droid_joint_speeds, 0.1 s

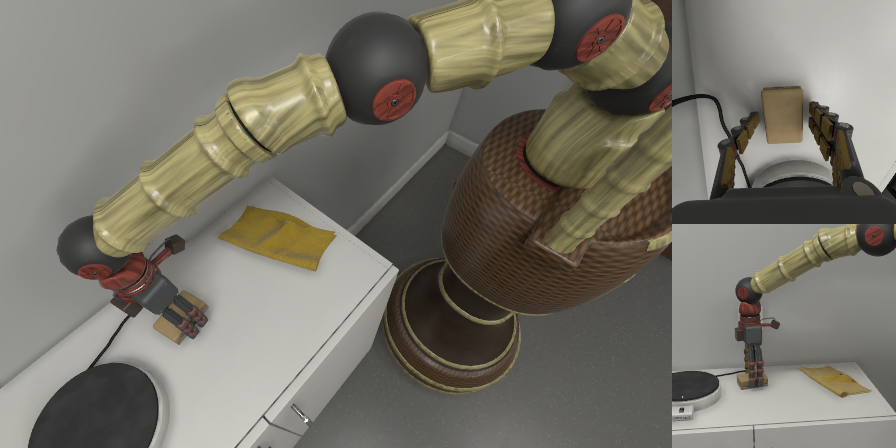R joints -59 61 25 35 0 59 -43, 449 688 30, 0 -1 -100, -98 -20 1, 81. Torso joints 274. Camera 67 654 703, 36 -42 -84, -76 -65 0

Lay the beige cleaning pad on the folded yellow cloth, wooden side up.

[-0.02, 0.02, -0.02, -0.01, -0.06, 0.02, 0.05, 0.69, 0.000]
